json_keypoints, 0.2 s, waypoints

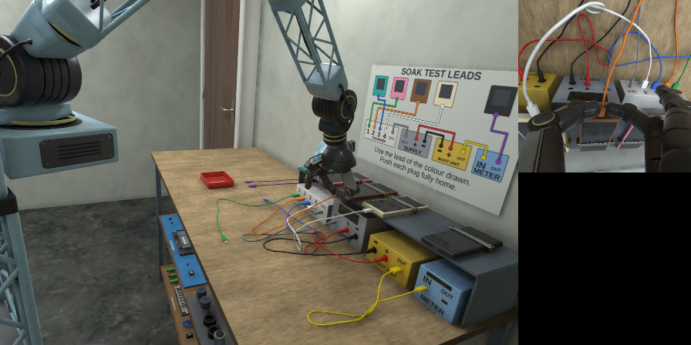R 668 -410 146, 32 1 -95, 29 95 11, 7, tips 0 -18 159, 30 95 176, 0 12 162, -30 101 174. Base. Camera -140 -821 489, 71 63 -32, 68 -73 7
{"arm": {"points": [629.9, -411.9, 259.2, 664.3, -423.1, 144.1, 672.1, -397.8, 147.0], "thumb": [0.0, -18.0, 158.9], "index": [30.3, 95.0, 176.1], "middle": [0.0, 12.0, 161.5], "ring": [-30.3, 101.3, 174.1]}, "base": [0.0, 0.0, 0.000]}

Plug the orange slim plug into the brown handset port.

{"arm": {"points": [622.7, -416.8, 253.0, 658.2, -427.6, 137.1, 668.6, -388.8, 143.8], "thumb": [0.0, -25.0, 157.9], "index": [30.3, 113.0, 166.1], "middle": [0.0, 21.0, 160.5], "ring": [-30.3, 116.3, 164.1]}}
